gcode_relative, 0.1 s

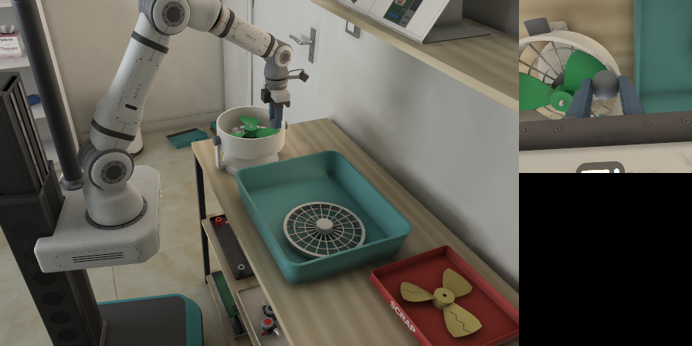R 544 231 199, 1 0 -100, 20 -98 1, 33. Base. Camera 293 -967 866, 14 80 -58, 99 -16 2

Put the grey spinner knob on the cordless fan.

G91 G1 X-16.0 Y16.3 Z0.6 A-0.1 B-0.2 C1.9 S0.4
